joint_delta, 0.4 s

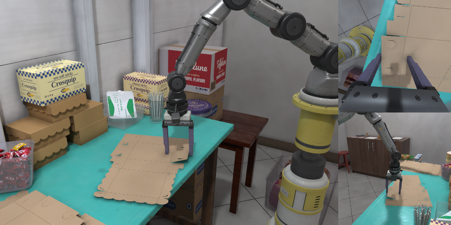R joints 8 59 -3 97 2 31 106, 470 -59 15, -5 2 -100, 91 -42 -6, 69. Camera 732 790 510, -24 -90 -37, -97 25 1

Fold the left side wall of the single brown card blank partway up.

R526613452300544810450494
